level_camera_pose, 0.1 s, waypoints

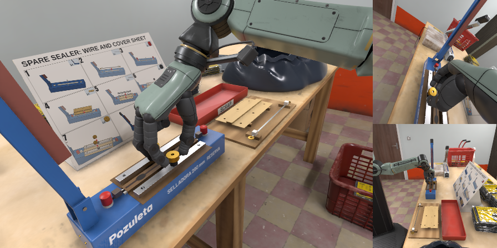R -50 252 357, 0 100 0, -87 0 -49, 26, tips 20 33 148, 31 78 149, 8 78 149, -13 49 72. Base. Camera 352, -4 48 88, 100 9 0
R488563339500600500413500451026t500500500i500500500m500500500r500500500 B500500500

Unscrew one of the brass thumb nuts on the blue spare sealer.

R488563339500600500400500492027t499501500m500502501r500499507
